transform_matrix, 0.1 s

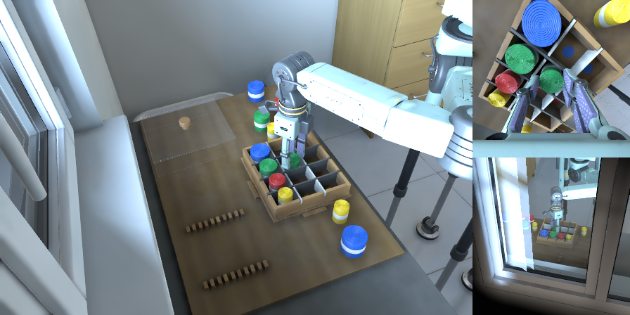R 605 -82 78, 0 0 -100, -82 -57 0, 43. Base. Camera 950 540 781, -22 -68 -70, -93 37 -7
matrix: 0.573 -0.819 0.001 0.605 -0.819 -0.573 0.001 -0.082 0.000 -0.001 -1.000 0.078; gripper: 0.043
base: 0.000 0.000 0.000

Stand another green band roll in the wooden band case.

matrix: 0.574 -0.819 0.001 0.605 -0.819 -0.574 0.001 -0.082 0.000 -0.001 -1.000 0.077; gripper: 0.058
